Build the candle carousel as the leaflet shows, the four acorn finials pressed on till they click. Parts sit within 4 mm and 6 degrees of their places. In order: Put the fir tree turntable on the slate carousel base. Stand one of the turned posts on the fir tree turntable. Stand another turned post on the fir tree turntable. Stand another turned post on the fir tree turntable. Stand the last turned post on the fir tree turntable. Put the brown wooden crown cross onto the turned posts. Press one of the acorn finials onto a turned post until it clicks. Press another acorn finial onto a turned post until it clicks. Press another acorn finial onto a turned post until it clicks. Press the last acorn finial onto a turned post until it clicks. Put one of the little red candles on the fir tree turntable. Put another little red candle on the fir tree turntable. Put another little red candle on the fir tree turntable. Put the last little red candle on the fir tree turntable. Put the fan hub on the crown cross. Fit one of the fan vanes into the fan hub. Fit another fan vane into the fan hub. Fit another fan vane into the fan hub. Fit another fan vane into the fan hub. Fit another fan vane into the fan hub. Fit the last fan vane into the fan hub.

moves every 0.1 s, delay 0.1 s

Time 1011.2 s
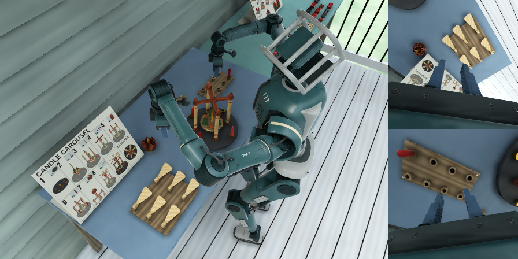C552 R535785573500600499495499400040e609725594 L472731423500600501505501400032e513701366

R537509541501525499500
R532508535501522499500
R523508525500516500500
R515509517500510500500
R507507509500505500500
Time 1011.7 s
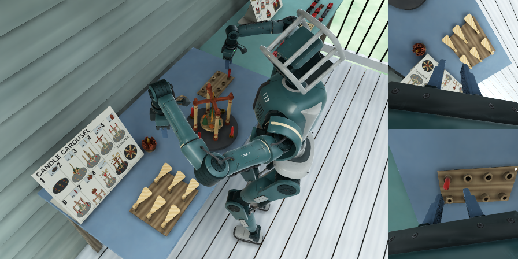C552 R552790591500600499457500410040e626726592 L472731423500600501505501400032e513701366

R502505503
R500503500
hold
R500500500
hold
R500501500
R500505500
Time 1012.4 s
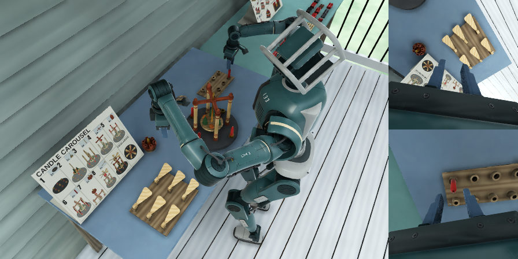C552 R553792592500600500455500411040e627727592 L472731423500600501505501400032e513701366

R500511500
R500517500501500499500
R500520500
R500520500
R500517500500500500488
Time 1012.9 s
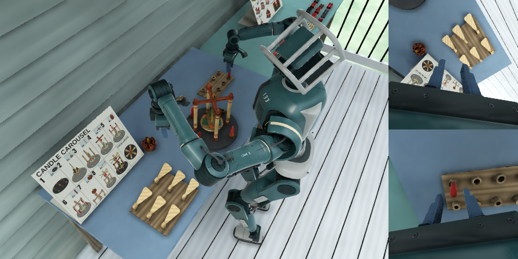C552 R553799592501600500455501411040e625727593 L472731423500600501505501400032e513701366

R500513500
R500509500500500500463
R500505500
hold
hold
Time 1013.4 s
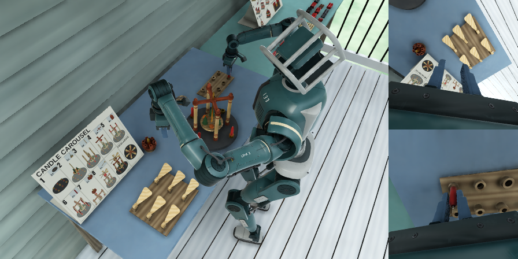C552 R553805592502600500455501411014e624728593 L472731423500600501505501400032e513701366

R500499500
R500494500
R500487499
R499483494
R497483484
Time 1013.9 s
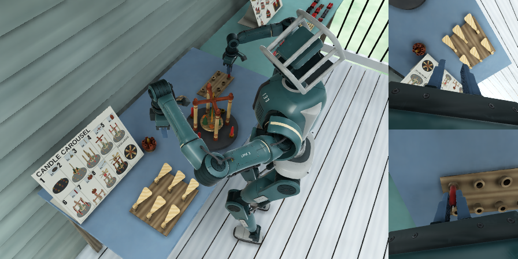C552 R553801592501600501455501411013e625727593 L472731423500600501505501400032e513701366

R494488467
R492492451e487498503
R491495441e479497504
R490495437e471498505
R490496436499500500500e463499503
